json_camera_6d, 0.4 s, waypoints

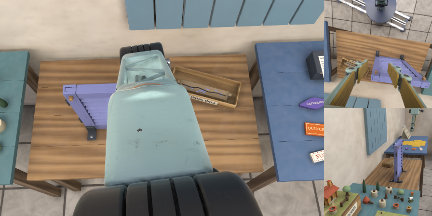R -37 -2 971, 0 25 97, -100 4 -1, 70. Camera 1428, 0 -37 -93
{"arm": {"position": [-0.037, -0.002, 0.971], "rotation": [0.039, 0.969, -0.246, -0.999, 0.038, -0.010], "gripper": 0.070}}

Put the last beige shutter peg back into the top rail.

{"arm": {"position": [-0.037, -0.004, 0.966], "rotation": [0.038, 0.965, -0.261, -0.999, 0.037, -0.010], "gripper": 0.070}}
